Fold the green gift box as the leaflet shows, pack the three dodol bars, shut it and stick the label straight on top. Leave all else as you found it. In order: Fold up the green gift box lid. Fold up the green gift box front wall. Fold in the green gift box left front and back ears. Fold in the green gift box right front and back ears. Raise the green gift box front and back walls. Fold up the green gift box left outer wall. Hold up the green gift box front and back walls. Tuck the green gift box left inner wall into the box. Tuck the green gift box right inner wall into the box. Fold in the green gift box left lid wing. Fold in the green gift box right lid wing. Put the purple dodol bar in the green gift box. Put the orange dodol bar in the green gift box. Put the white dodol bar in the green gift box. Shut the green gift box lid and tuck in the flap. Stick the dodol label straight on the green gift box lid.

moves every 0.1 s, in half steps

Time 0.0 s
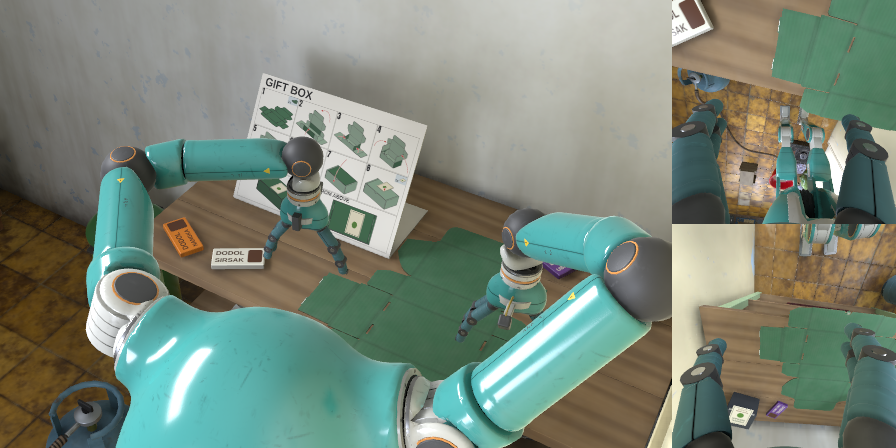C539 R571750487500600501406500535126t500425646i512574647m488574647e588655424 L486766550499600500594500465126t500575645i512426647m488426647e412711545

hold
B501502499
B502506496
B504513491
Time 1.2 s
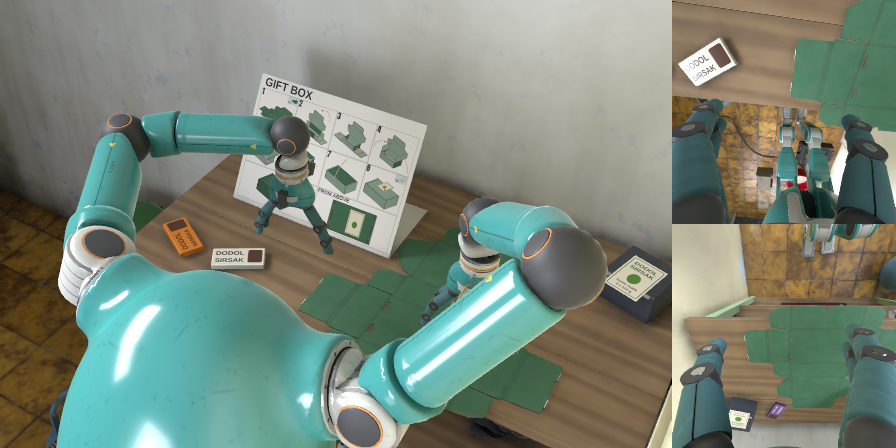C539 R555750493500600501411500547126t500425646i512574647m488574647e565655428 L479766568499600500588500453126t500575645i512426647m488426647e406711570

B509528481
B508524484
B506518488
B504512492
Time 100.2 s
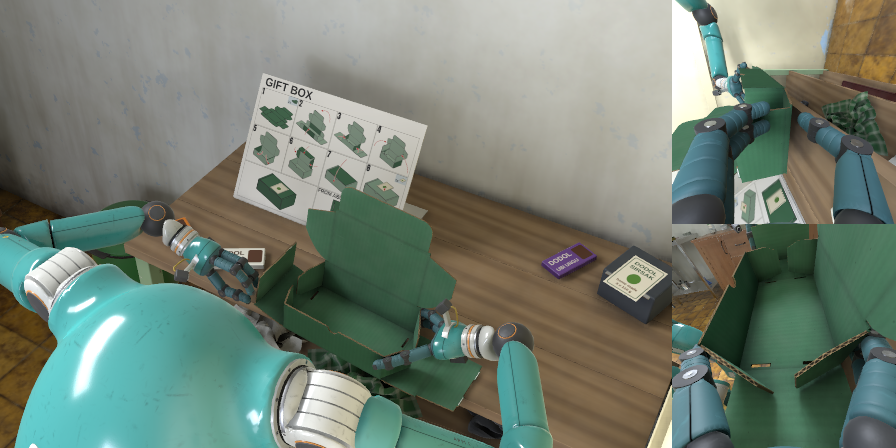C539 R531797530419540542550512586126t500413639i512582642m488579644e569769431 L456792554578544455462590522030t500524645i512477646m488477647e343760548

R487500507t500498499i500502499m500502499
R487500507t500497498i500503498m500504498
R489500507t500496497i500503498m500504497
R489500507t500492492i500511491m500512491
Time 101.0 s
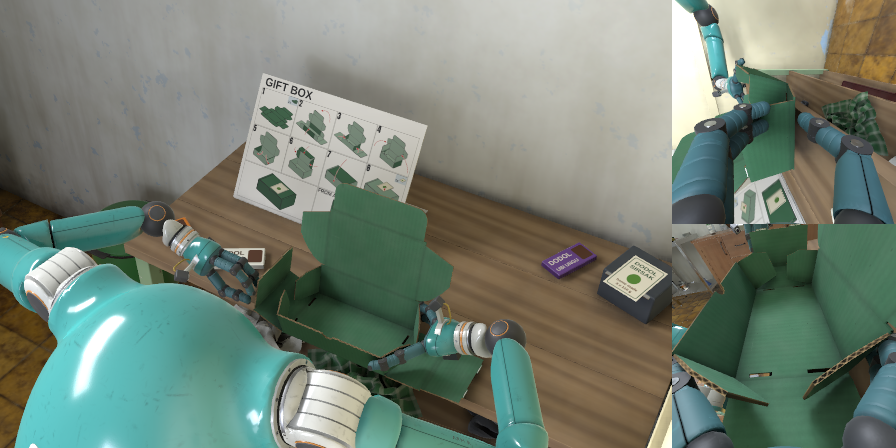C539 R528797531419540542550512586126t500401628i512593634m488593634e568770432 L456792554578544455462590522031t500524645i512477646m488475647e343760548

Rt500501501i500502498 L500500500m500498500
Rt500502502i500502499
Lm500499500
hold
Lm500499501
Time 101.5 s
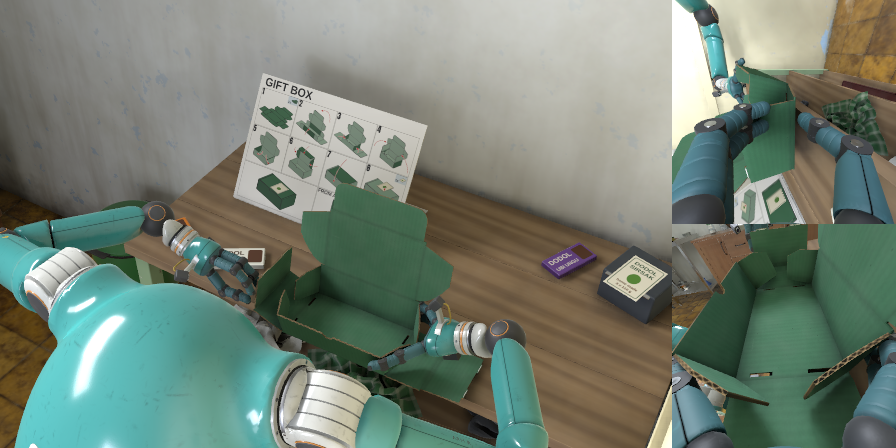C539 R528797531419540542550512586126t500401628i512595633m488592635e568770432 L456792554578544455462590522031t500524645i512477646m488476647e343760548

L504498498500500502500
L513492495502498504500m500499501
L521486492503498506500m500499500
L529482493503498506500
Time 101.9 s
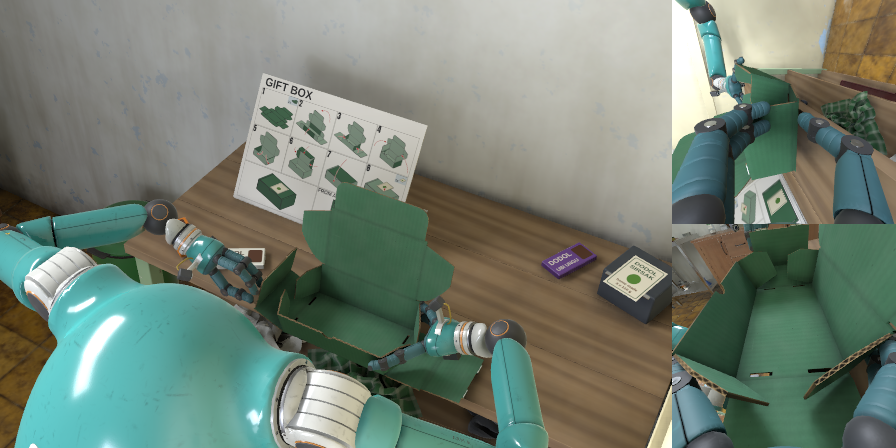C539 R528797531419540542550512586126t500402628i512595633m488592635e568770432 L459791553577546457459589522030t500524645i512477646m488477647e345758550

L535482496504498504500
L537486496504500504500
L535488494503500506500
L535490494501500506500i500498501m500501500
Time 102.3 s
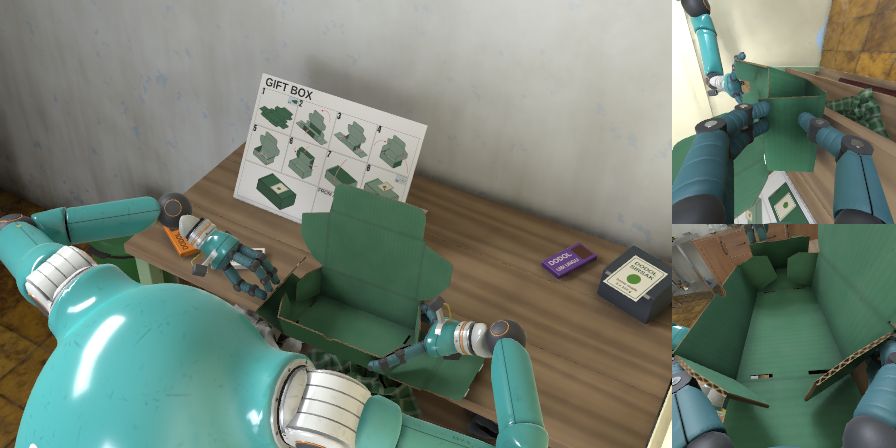C539 R528797531419540542550512586126t500401628i512595633m488591635e568770432 L466787552575551458455586525031t500525646i512478646m488476647e350757556

L533492494502500504500
L521498494t500499500
L508500497
Li500501500
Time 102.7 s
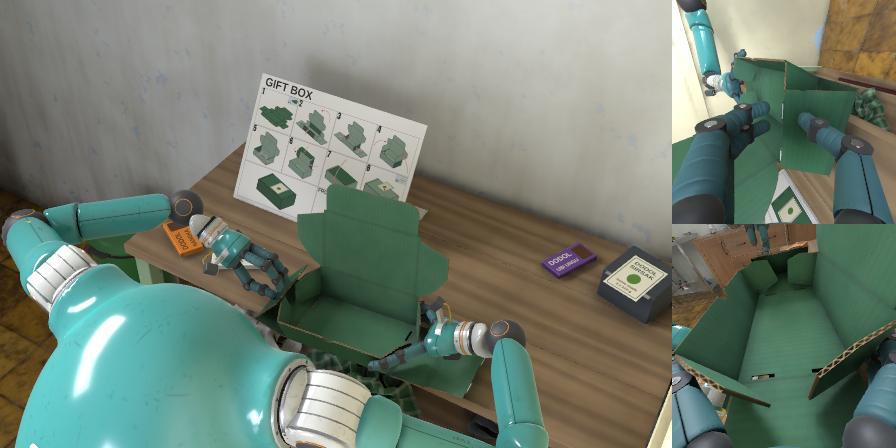C539 R528797531419540542550512586126t500402628i512595633m488591635e568770432 L470786551574553459454585525030t500524645i512477647m488477647e354757558

hold
hold
L473502505498492498500
L447504510497484494500
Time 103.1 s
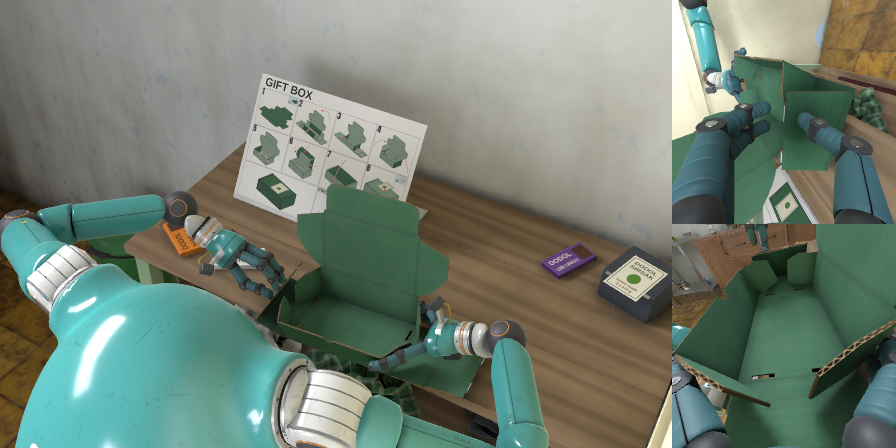C539 R528797531418540542550512586126t500402628i512595633m488591635e568770432 L467787552576552462454586523029t500524645i512477647m488477647e352756557

R498500500 L436508511497482492500e429474452
L441510509497480490500
L446514512497478488500
Ri500499501 L450518513496474485500
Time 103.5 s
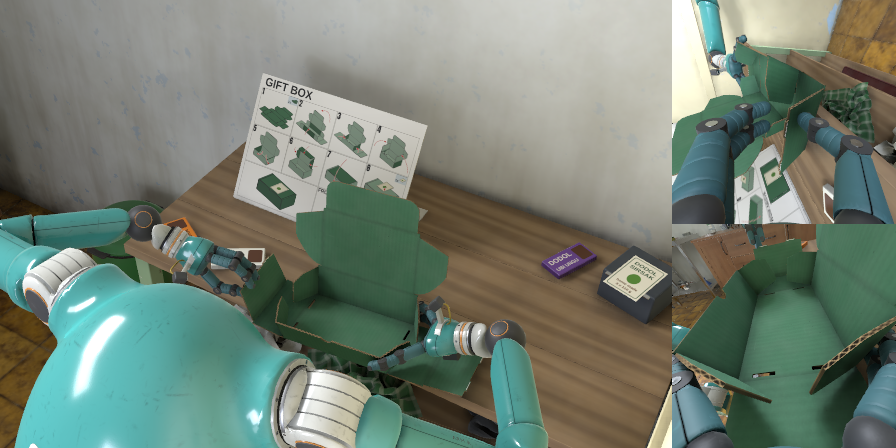C539 R528797531419540542550512586126t500402629i512595633m488591635e568770432 L454789555586544473458590513029t500524645i512477647m488477647e337752545

L456522513496474485500
L462528512498474486500
L473538509497478488500
L483544504497482490500e491540451
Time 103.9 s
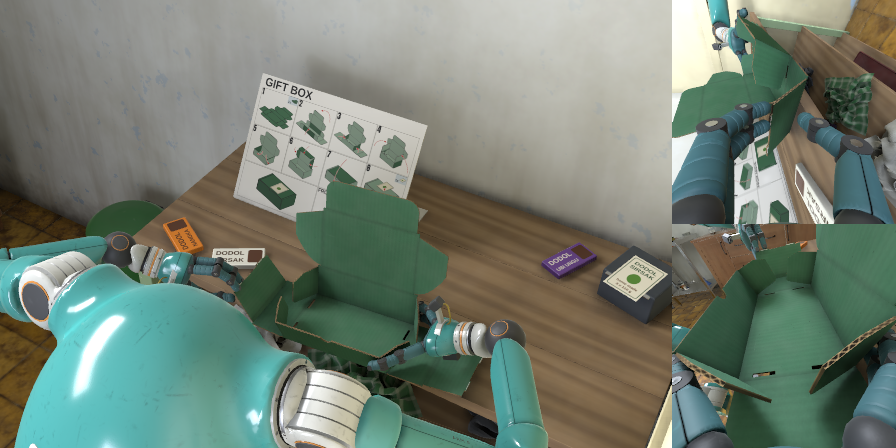C539 R528797531419540542550512586126t500402629i512595633m488591635e568770432 L447795557593534489466594504029t500524645i512477647m488477647e329760530

L492548501499488494500e500540462
L498548498500492496500e508542469
L502534498
L502512500500498500500
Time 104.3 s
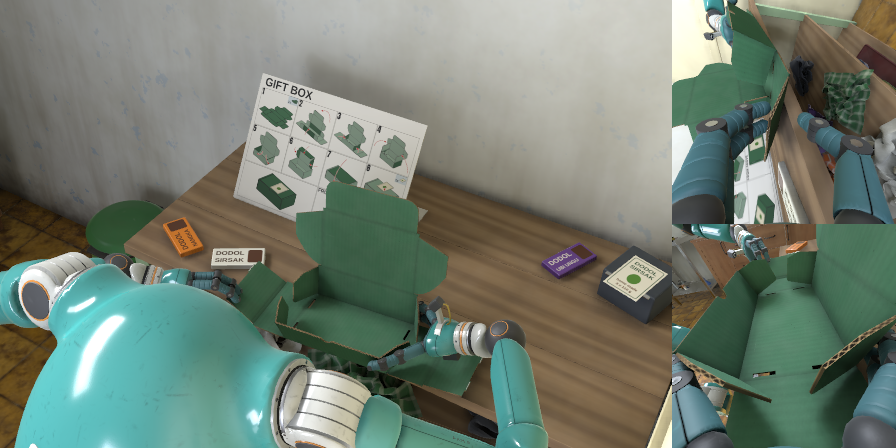C539 R528797531419540542550512586126t500402629i512595633m488591635e568770432 L447803558595531494469595502030t500524645i512477647m488476647e330768523

hold
L500502500
hold
Lm500501500
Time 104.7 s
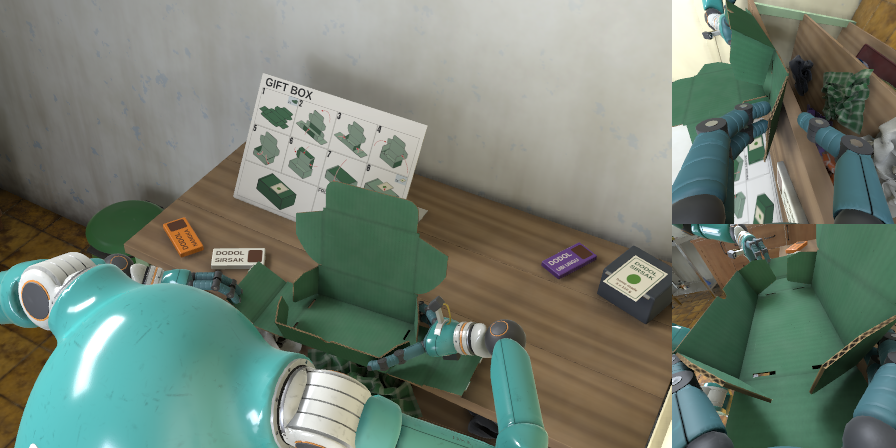C539 R528797531419540542550512586126t500402629i512595633m488591635e568770432 L447803558595532494469595502029t500524645i512477647m488476647e330768523

hold
Lm500502500
L500498500
Ri500499500 L506484497
R500502502502500500500t500499499i500501499m500501499 L513470493
R500518504510496497500t500497498i500503498m500503498 L509462495m500499500
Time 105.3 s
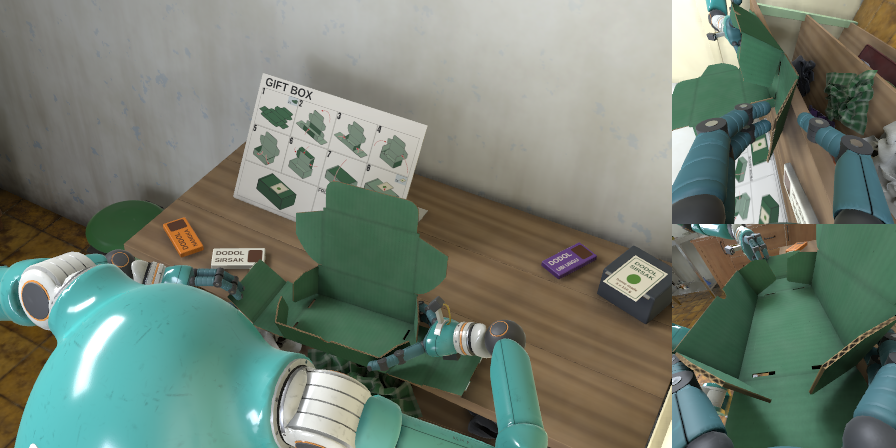C539 R528798532419540542550510586126t500402628i512595633m488592635e568770432 L449799557595532494468595502029t500524645i512477647m488478647e329765525

R501534506521494494500t500497497i500505497m500504497 L500460500
R508534503523494494500t500498498i500506496m500505497 L489466505
R517528496517496494500i500505497 L481474510
R530516487511498495500m500507496 L472496517e492500483
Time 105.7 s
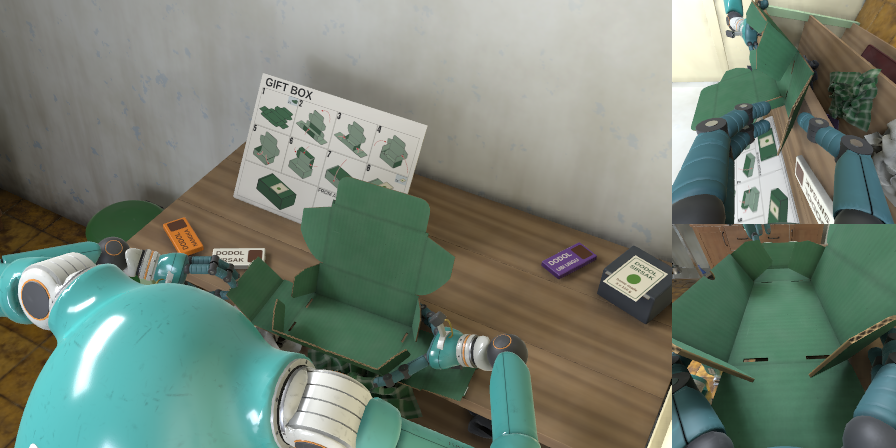C539 R531804531419538544546496589126t500399626i512601630m488596632e565775432 L446793558595532494468595502029t500524645i512477647m488477647e327760526

R539500478m500507496 L468518521500498498500e495514475
R534466462494498495500t500499500 L470532519
R522434448487498490500e535436456 L474540515500498500500
R502418444483498486500e539418454 L487546509
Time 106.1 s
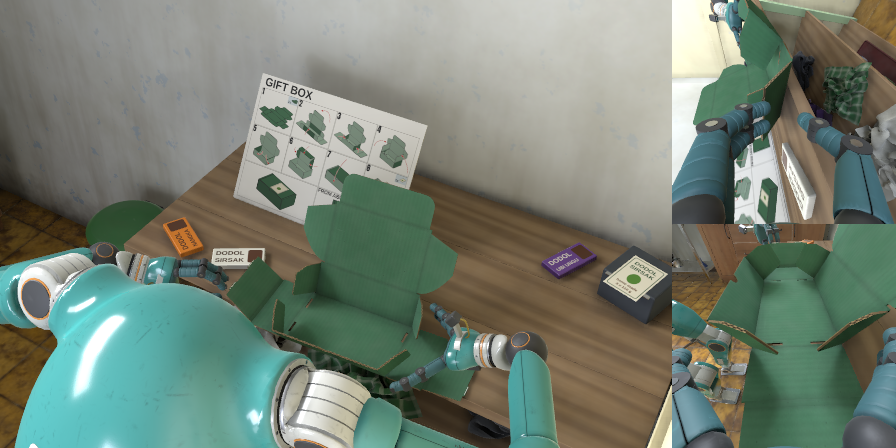C539 R537795522421544542546498589126t500398626i512602629m488603628e569768425 L440800562595531495469595502029t500524645i512477647m488477647e327765521

R484418448478496483500t500500499m500499500e536414466 L498552502
R456430459470494479500e533414494 L508552497
R433446472465492474500 L513554491
R417472491461492471500 L517556490
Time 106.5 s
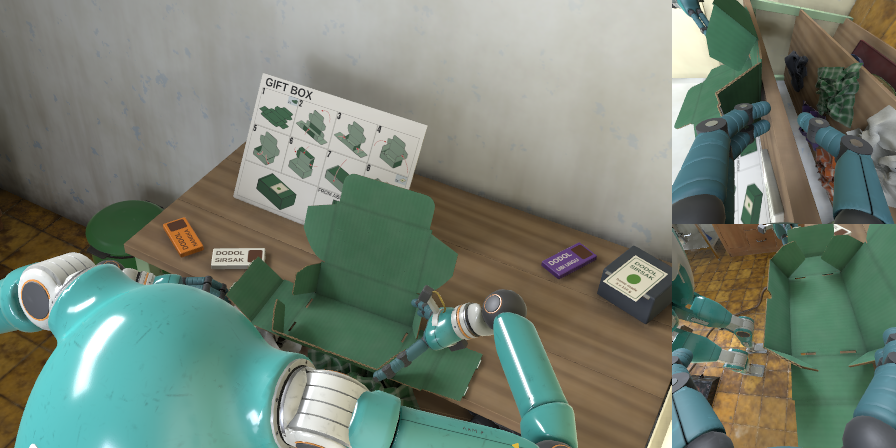C539 R526781514429565525542511590126t500399626i512602629m488601629e576749423 L442812561595531495469595502029t500524645i512477647m488477647e331772518

R407496506461494471500 L517552490
R403516519465496472500 L511532495
R407528524467496474500
R419532523470496477500
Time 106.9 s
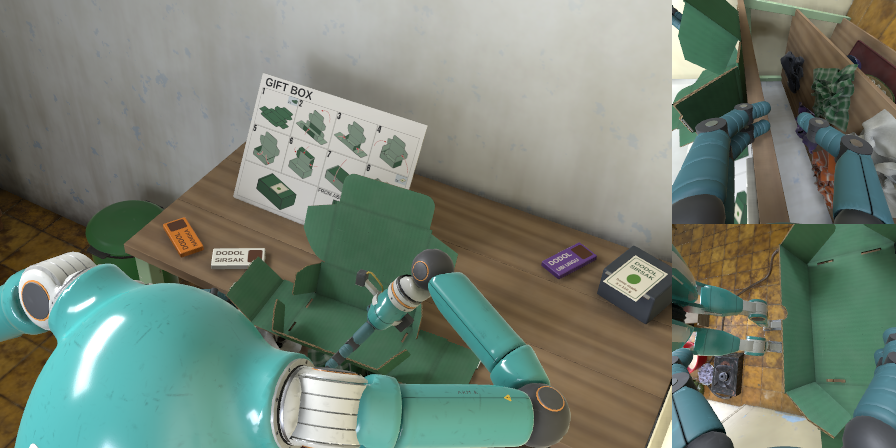C539 R505786518443582502542527587126t500399626i512602629m488601630e576749448 L444817560595531495469595502029t500524645i512477647m488477647e334777517

R429532520474496479500
R446528516481496486500
R463520510487498490500
R481512504493500493500
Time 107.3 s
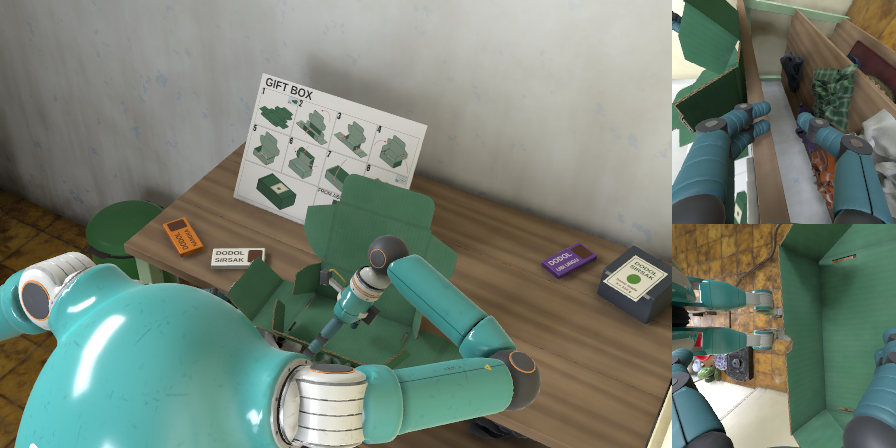C539 R494791521452587490543534583126t500399626i512602629m488601630e569752467 L443817560595531495469595502029t500524645i512477647m488477647e334777517

R494504503498500498500
R498500500
hold
R500500500
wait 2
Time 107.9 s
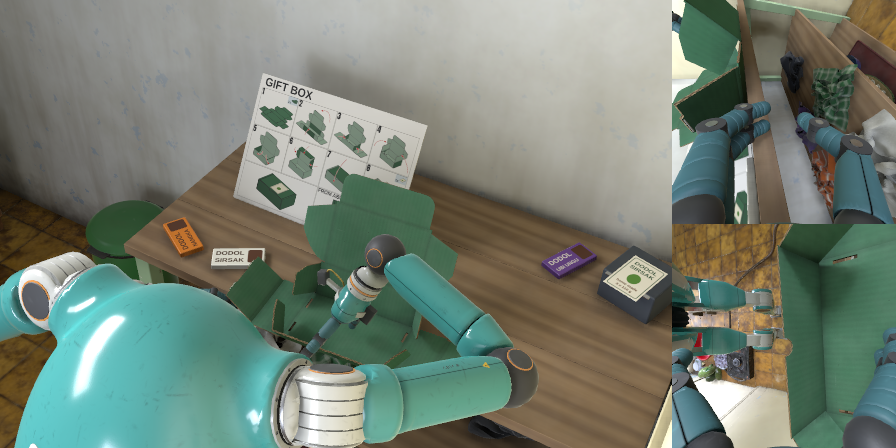C539 R494792521452587489544534583126t500399626i512602629m488601630e568752469 L443817560595531495469595502029t500524645i512477647m488477647e334777517

hold
R506512501500498500500 L515500492500498500500
R514526500500496500500 L528498481
R514530500500496500500 L534498480500498500500
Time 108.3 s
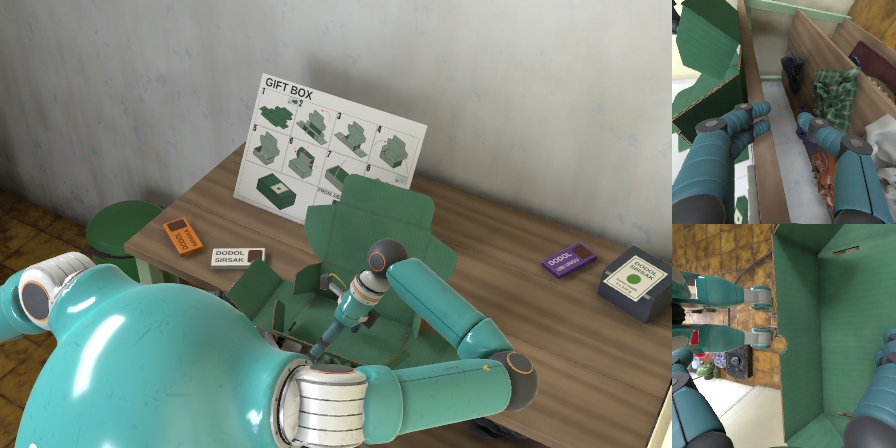C539 R496795521452587488542534584126t500399626i512602629m488601630e568753468 L447817557595531496469595501029t500524645i512477647m488477647e334778517

R512526501 L534498480500496500500e504498515
R506522501500498500500 L532498479
R502518500 L530498479500498500500
R500510500 L530496479
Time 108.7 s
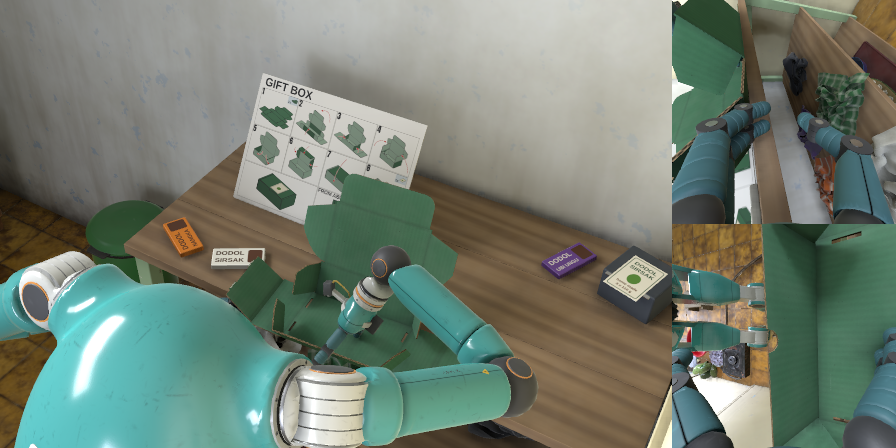C539 R497799521453587489541533585126t500399626i512602629m488601629e568755467 L454816553595531498469595501029t500524645i512477647m488477647e335778520

Rm500502499 L530496479
L530498481i500499500
R500504500496500502500m500501499 L528496483
L517496488
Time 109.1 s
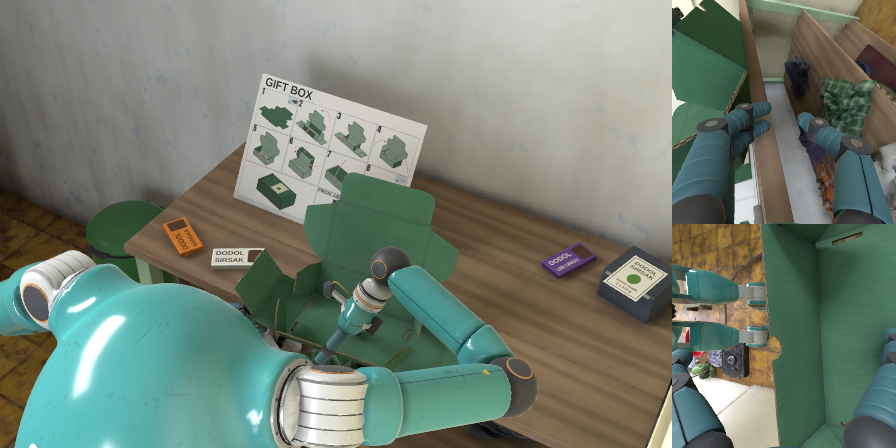C539 R497799521453588489542533585126t500399626i512602629m488605627e568755466 L460816549595531498469595501029t500524645i512478647m488477647e337777525

Rm500498502
R498504498m500498502 Li500498500
hold
R500504500498498502500t500504504i500496503m500492506 Li500497500
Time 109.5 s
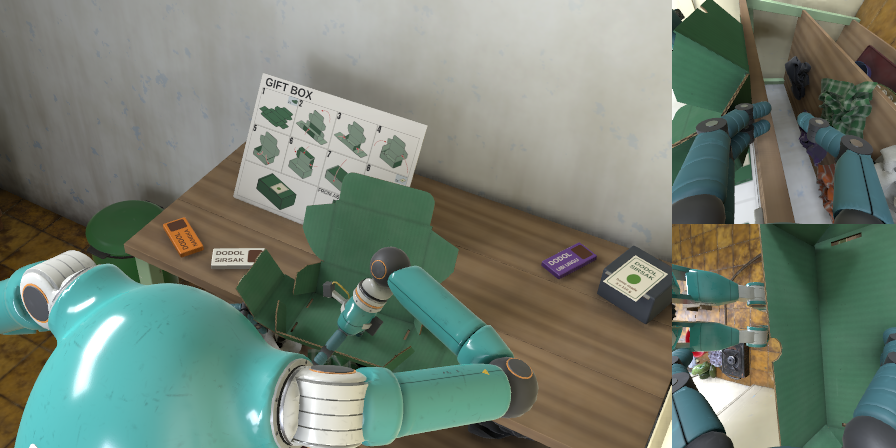C539 R497799521453588489542533585126t500399626i512602629m488605626e568755466 L461816548595531498469595500029t500524645i512478646m488477647e338777525

R508506501500494496500t500511510i500487508m500484511
R514510504505490491500t500511510
R512512503507490491500t500511509i500489507m500487509
R508514503507494491500t500512508i500490506m500487508
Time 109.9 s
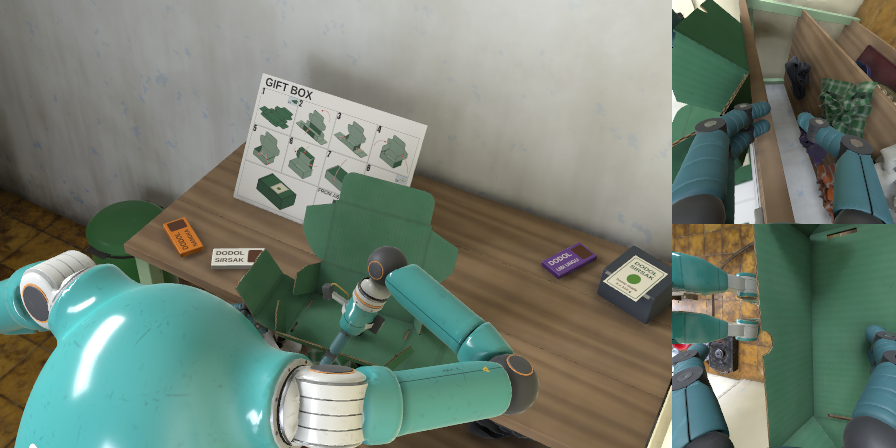C539 R500801522460592492539524589126t500411637i512589637m488595634e568754467 L461816549595531498469595501029t500524645i512477646m488477647e338777525

R506514505505498489500t500512508i500487508m500488507
R505514507505498489500t500511507i500488507m500490506
R505514507505498489500t500509505i500489506m500490507
R505514507507500491500t500502501i500497502m500488508
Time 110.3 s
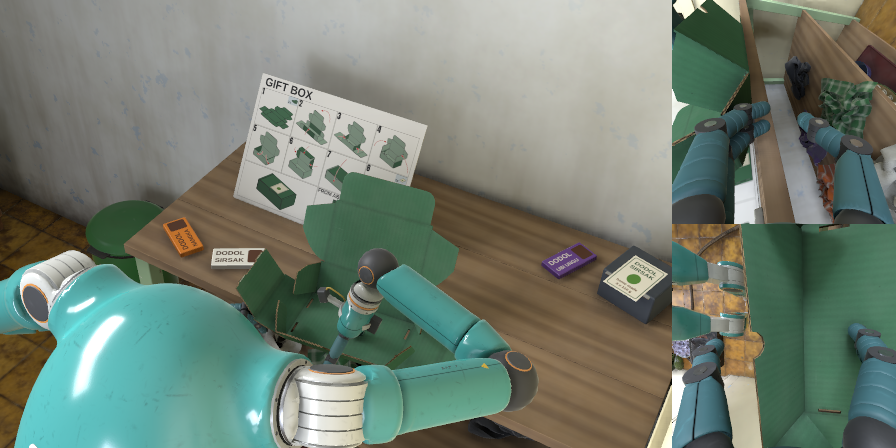C539 R501802524470595499540513591126t500424645i512575645m488586639e568753468 L461816549595531498469595501029t500524645i512477646m488477647e338777525

R505514507507500491500t500501501i500498502m500488508
R505516509505500489500i500498501m500488506 Li500498501
R505516509505500489500m500492504
R505516507505500491500t500500499i500499500m500497501
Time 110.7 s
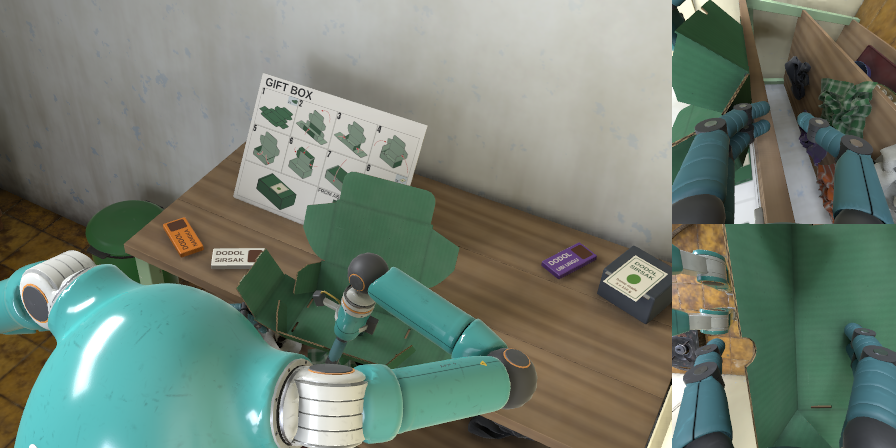C539 R502804526479598507540502592126t500424645i512573647m488578644e568753469 L460816549595531498469595501030t500524645i512476647m488477647e338777525

R504514504t500504501i500495502m500494503
Rt500511503i500490503m500489504
Rt500516505i500486504m500484506 Li500499500
Ri500490503
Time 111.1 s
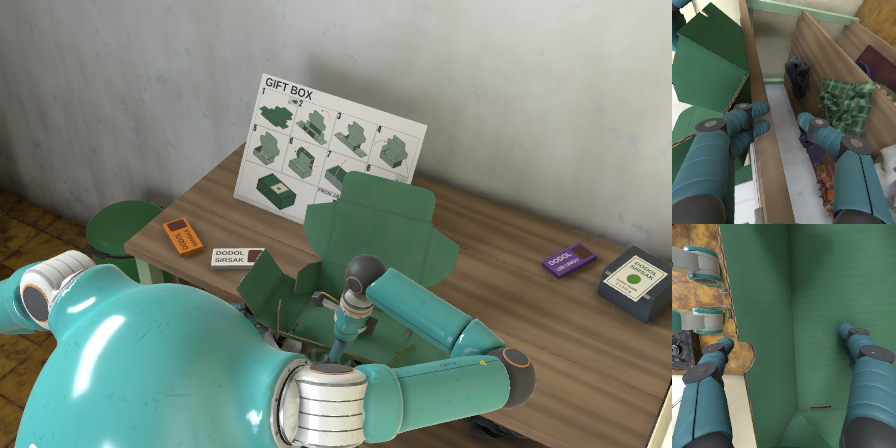C539 R503804527481598509540499591119t500436649i512566649m488576645e568753469 L461816549595531498469595501030t500524645i512476647m488477647e338777525

Rt500493498i500506498m500496502
Ri500509497m500496502
Ri500510496 L502500500
R500514498i500504498m500493503 L510496497500494502500e500462550
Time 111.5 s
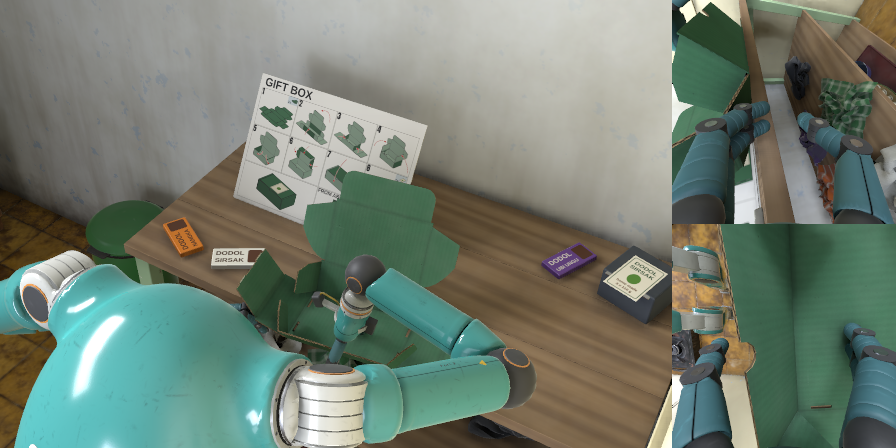C539 R503804526481598509540499592126t500427646i512574646m488578645e568753469 L461816548595531499469595500030t500524645i512477647m488477647e338777525

R500518498m500492503 L513486493500488502500
Ri500499501m500491504 L507476495500492502500
Rm500490504 L500474500499498506500
Rm500488505 L497472508501508510500i500499500
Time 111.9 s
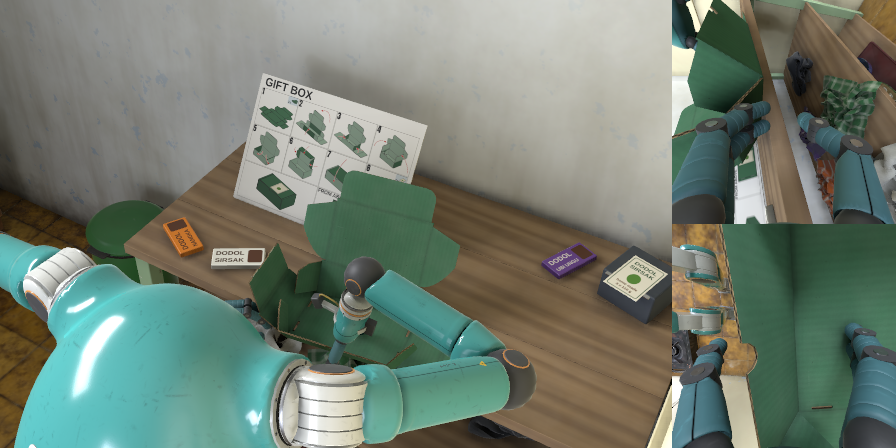C539 R503805526482598510540498591126t500426646i512574646m488579644e568753469 L462811548594534503466594499029t500524645i512477647m488477647e340759546

Rm500487505 L499470510501524510500
Rm500486505 L503470506499536510500e487524474
Rm500485505 L503472506501538512500i500498500e504516496
Rm500484506 L511466505501538510500i500497500e522502523
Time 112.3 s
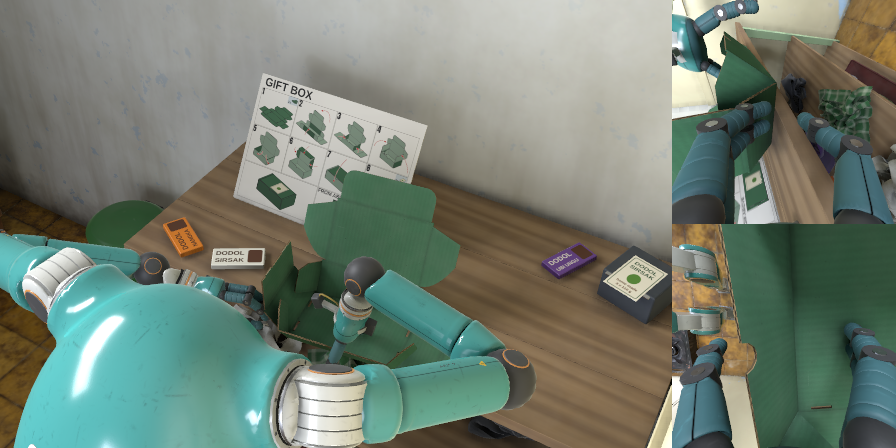C539 R503805527482598511540498591126t500426646i512573647m488578645e568753469 L462804548589542479459591509029t500524645i512478646m488477647e340758546

Rm500483506 L516470502501538508500e532498534
Rm500482506 L520472498503528508500e532490536
L525476495503512510500i500496500
Rm500481506 L525480491503502510500
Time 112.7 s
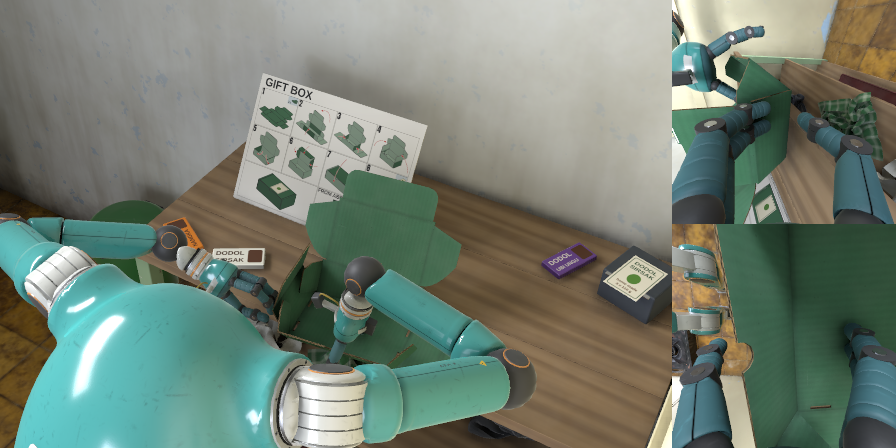C539 R503805527482598511540497591126t500426646i512573647m488577645e568753469 L466799547581548466455588518029t500524645i512477646m488478647e347755553

Rm500480506 L527482491503500508500
L529486489503500508500i500497501
Rm500479506 L529492489503500508500
Rm500478506 L527496491m500498500
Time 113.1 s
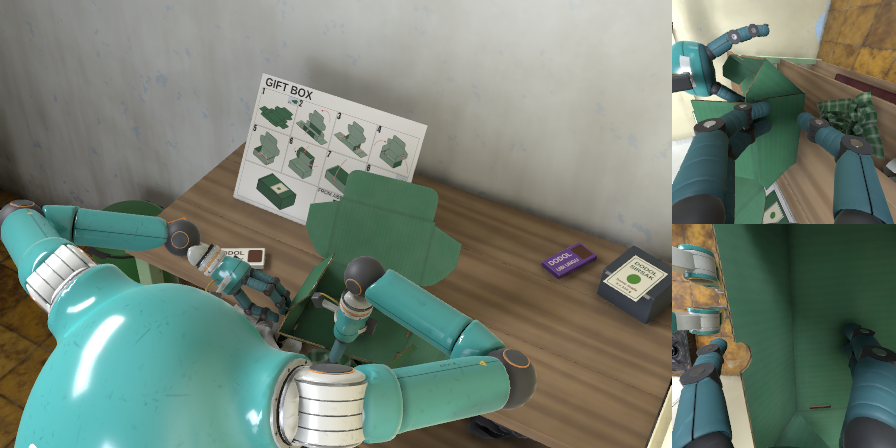C539 R503805527482598511540497591126t500426646i512573647m488576645e568753469 L472796545578554468450584520028t500524645i512478646m488478646e352752559

L525498491502500502500i500497502
Rm500477507 L521500492502500502500i500496502
L517502494m500497501
Rm500476507 L512502497500500502500m500497501
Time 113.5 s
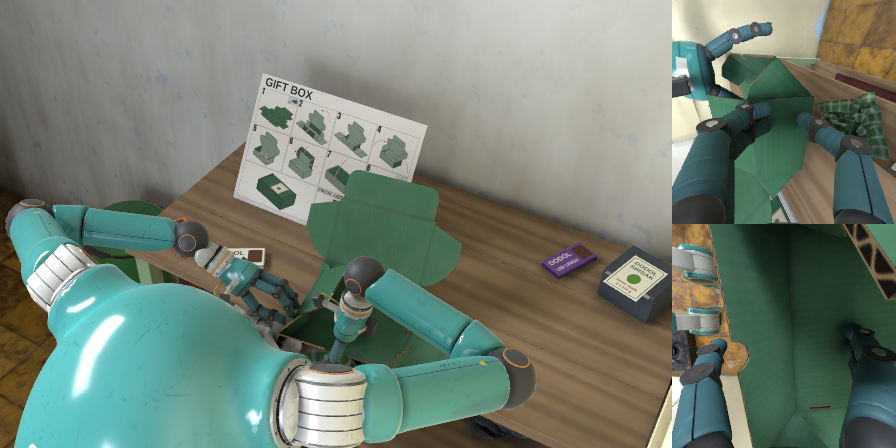C539 R503805527482598511541497591126t500426646i512573647m488576645e568753469 L475796543577555468449584521028t500524645i512479646m488479646e356753561

R499516494489498505500 Li500494502
Rm500475507 Lm500496501
Li500493502
Rm500475507 Li500492502m500495501
Rm500474507 Lm500495502
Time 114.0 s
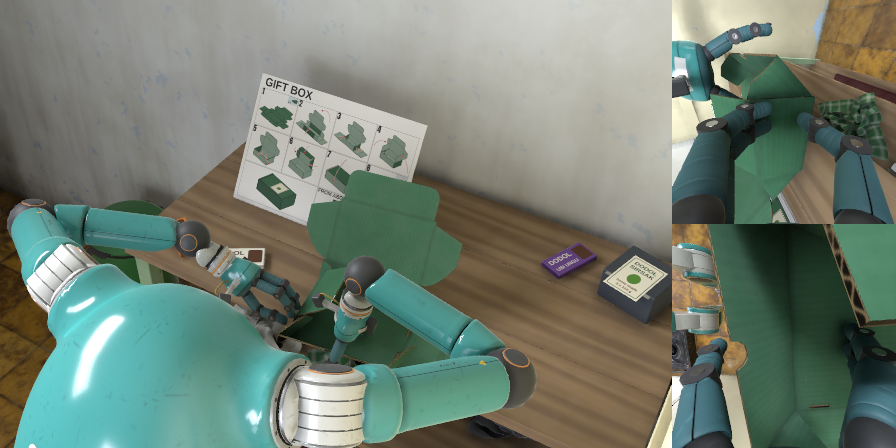C539 R503805527483598511540497592126t500426646i512573647m488575646e568753469 L476796543577555468449583521028t500524645i512479646m488478646e357753562

hold
Rm500474507 Li500491503m500495502
Rm500473507
Li500492502m500495501
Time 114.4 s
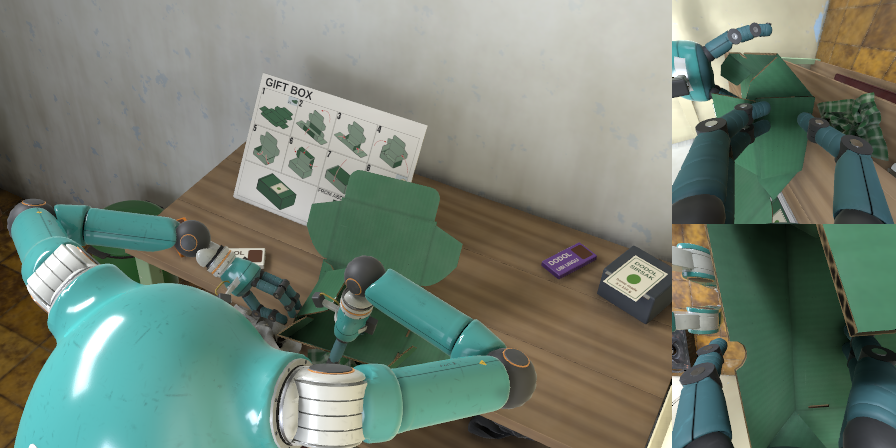C539 R503805527483598511540497592126t500426646i512573647m488575646e568753469 L476796543577556468449583521029t500524645i512477647m488477647e357753562

Rm500473507
hold
Rm500472507 L493500505
L481500512498500496500
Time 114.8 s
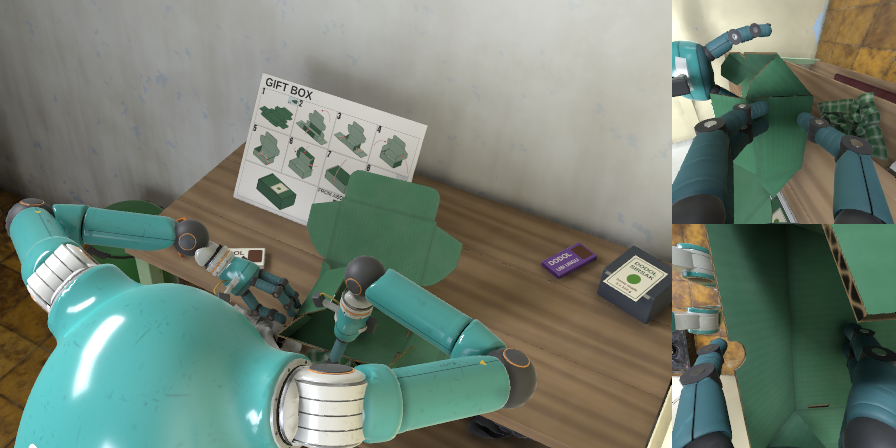C539 R503805527483598511540497592126t500426646i512573647m488574646e568753469 L474796544577555468449583521032t500524645i512475647m488474647e356753561

L470504517497500494500m500498500
L464510518497500492500i500497501m500502500
Rm500471507 L464516516497500490500i500499500m500503499
L466522514495498489500m500504499e467514468
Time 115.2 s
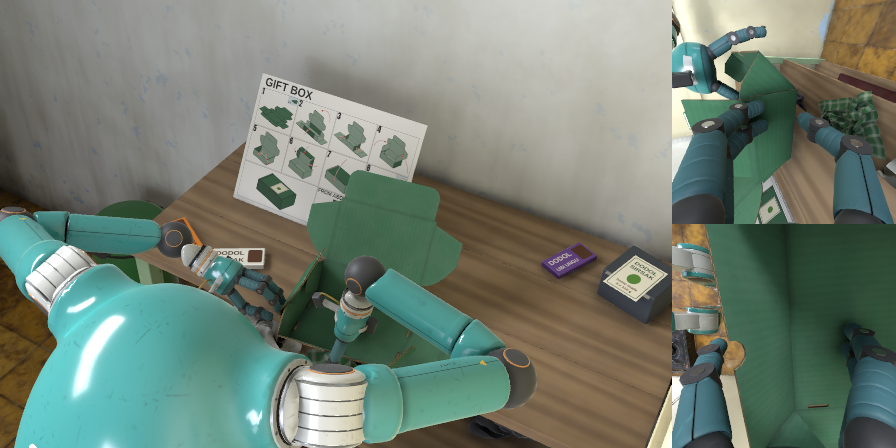C539 R503805527483598511540497592126t500426646i512573647m488574646e568753469 L467798547581549466455587519033t500524645i512471648m488475647e349754556

R497512492m500471506 L469526511495490489500i500501500
R495506491 L473528507497480490500i500504499
R495494491 L480528502497474490500i500505499
R497482492 L486524500499472492500
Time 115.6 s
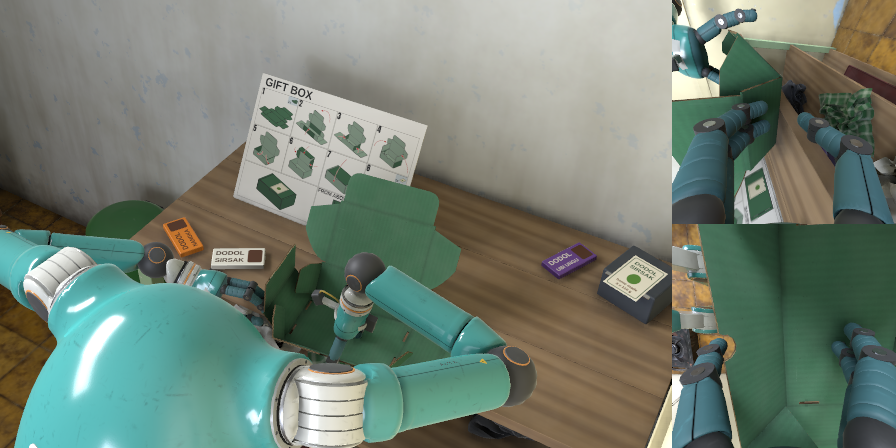C539 R503803526482598509540499592123t500426646i512573647m488559650e568752469 L462804549589541478460591509030t500524645i512475647m488477646e341757548

R500470496m500483503 L490516499498476496500i500503499
R500460500m500503500 L494508499498486498500
R500472500m500520496 L496506500500494498500
R500488500m500523495
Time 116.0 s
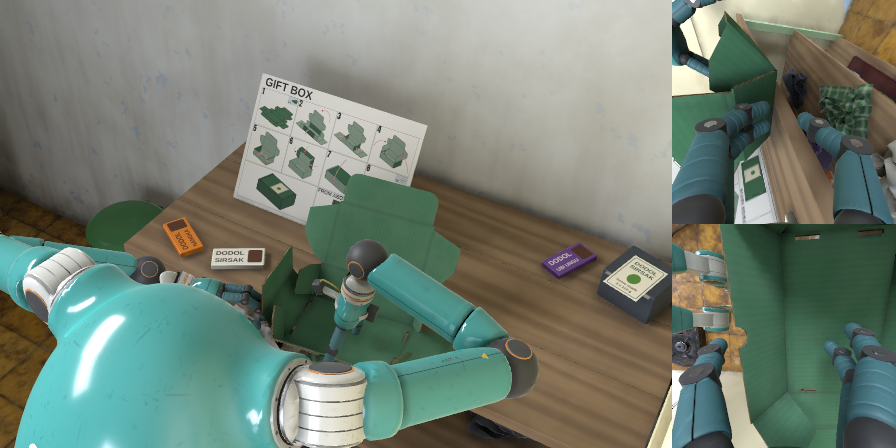C539 R503796526480598507540502592123t500426646i512573647m488559651e568749471 L461806549591539487461592506029t500524645i512477647m488477646e339757545

R500498500m500518495
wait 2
L500500500
hold
R498502500
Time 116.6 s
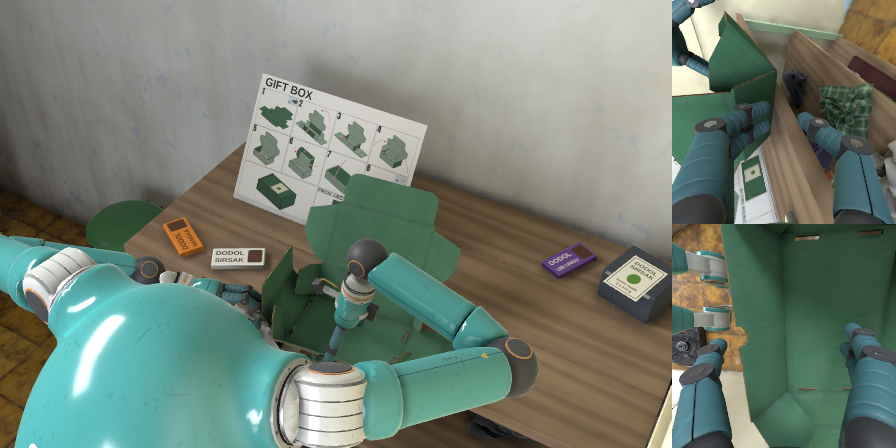C539 R503796526480598506540502592126t500426646i512573647m488572647e568749471 L461805549591539487461592506029t500524645i512477647m488477646e339757545

hold
hold
R541478495510500517500t500497499i500502499m500503499
R580458491518500536500t500489494i500511494m500512494
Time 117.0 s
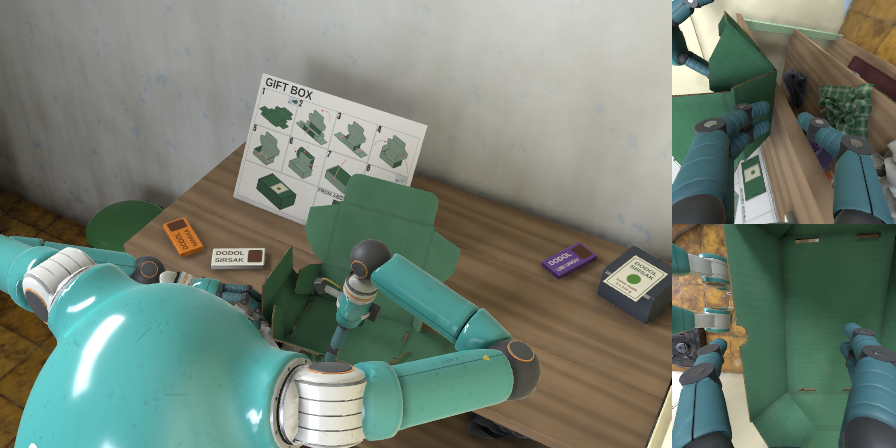C539 R505794526475596509540502592126t500425646i512574647m488573647e571748466 L461806549591539487461592506029t500524645i512477647m488477646e339757545

R596450489519500542500t500480487i500519488m500520488
R594454490519498542500t500474481i500526483m500527483
R595468495521498543500
R597488501521498545500t500490490
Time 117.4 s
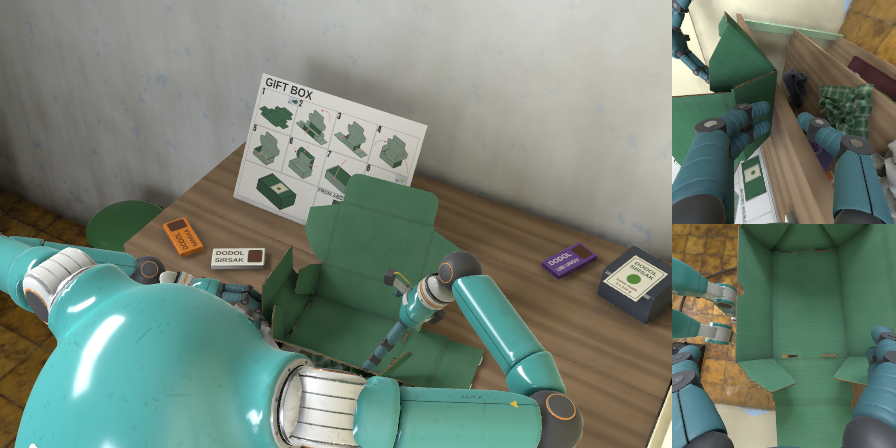C539 R526785524446581523539499592126t500401629i512598632m488599632e578744438 L461805549591539487461592506029t500524645i512477647m488477646e339757545

R583526509523500547500
R564560517525500547500t500500499m500501499
R536578522523498543500
R513578524520498536500e466584520
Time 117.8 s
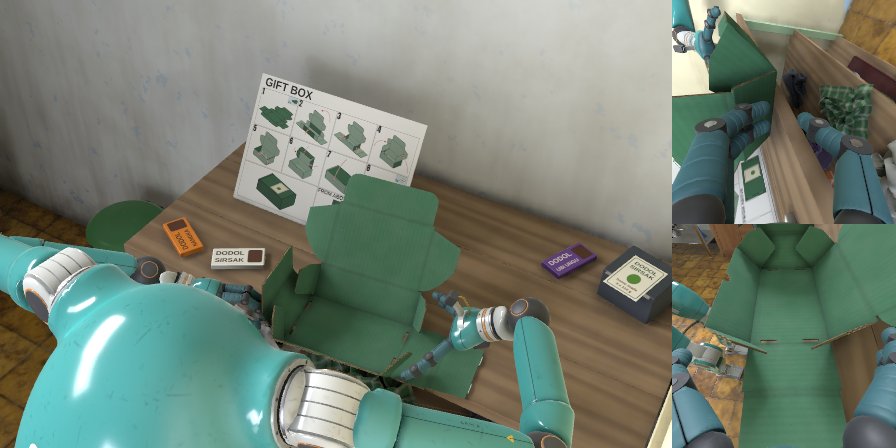C539 R540794527423553535539496592126t500399626i512601630m488602629e574759433 L461806549591539487461592506029t500524645i512477647m488477646e339757545

R500564520515500528500e469564523
R494546513510500519500e476544517
R497524508505500509500
R500510502
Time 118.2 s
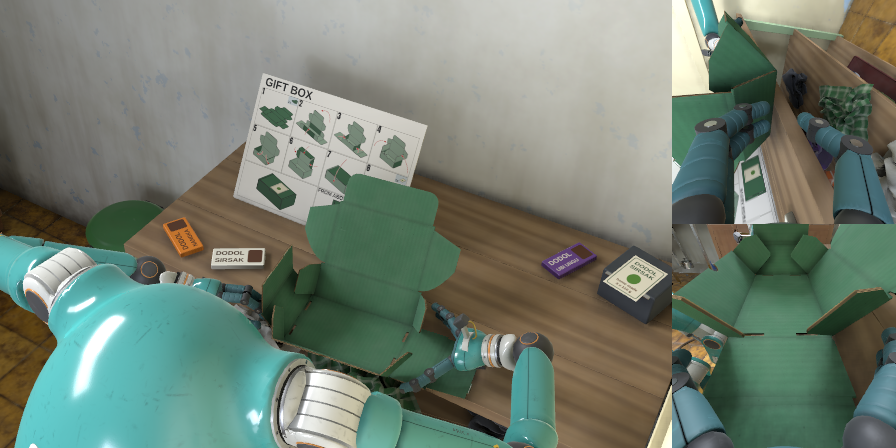C539 R540805530416537538540495592126t500398626i512601630m488602629e569769437 L461806549591539487461592506029t500524645i512477647m488477646e339757545

R500502502500500500500
hold
hold
hold
hold
